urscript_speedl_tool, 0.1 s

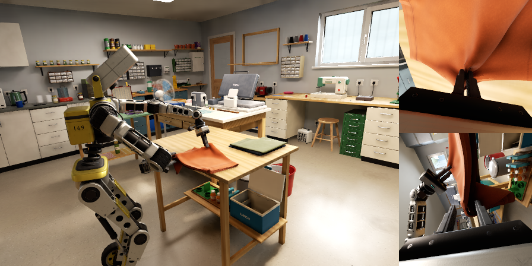R -183 521 1321, 65 7 76, -4 100 -5, 44. L 20 488 1413, 25 92 -29, -39 37 84, 7. Base. Camera 549, -1 27 96, 100 5 0

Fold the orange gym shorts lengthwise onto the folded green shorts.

speedl(in_tool([0.005, -0.010, 0.059, 0.00, 0.00, 0.00]), a=5) # right
rq_move(161) # right
speedl(in_tool([0.000, 0.000, 0.000, 0.00, 0.00, 0.00]), a=5) # left
rq_move(242) # left
set_base([0.000, 0.000, 0.00])
